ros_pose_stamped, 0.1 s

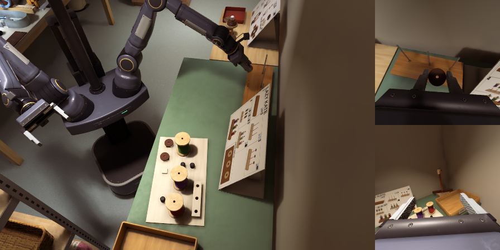R 431 -219 400, 94 32 -7, 32 -94 -9, 110. L 426 671 213, 42 51 -75, 77 -64 0, 43. Camera 1125 -69 1089, -52 28 -81, 54 84 -6
right_pose: {position: {x: 0.4314, y: -0.2191, z: 0.3996}, orientation: {x: -0.726, y: -0.089, z: -0.667, w: 0.142}}
right_gripper: {position: 0.1100}
left_pose: {position: {x: 0.4261, y: 0.6714, z: 0.2132}, orientation: {x: -0.847, y: -0.400, z: -0.318, w: 0.149}}
left_gripper: {position: 0.0426}

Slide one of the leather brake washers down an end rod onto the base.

right_pose: {position: {x: 0.4316, y: -0.2188, z: 0.3996}, orientation: {x: -0.727, y: -0.089, z: -0.667, w: 0.141}}
left_pose: {position: {x: 0.4123, y: 0.7264, z: 0.2127}, orientation: {x: -0.838, y: -0.418, z: -0.313, w: 0.158}}
left_gripper: {position: 0.0327}
